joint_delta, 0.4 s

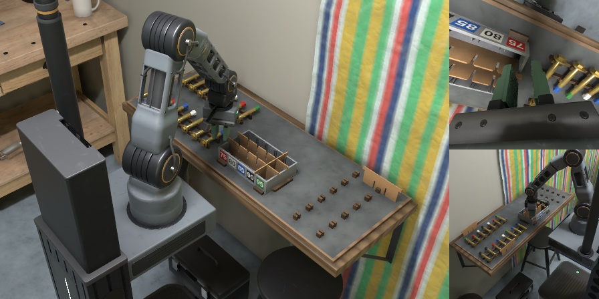R joints -19 12 131 -1 37 -15, 371 106 118, -1 -1 -100, -56 83 -1, 22. Torso joints 541. Base. Camera -513 -939 1216, 50 58 -65, 76 -65 1

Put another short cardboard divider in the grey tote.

R389534459503506440500
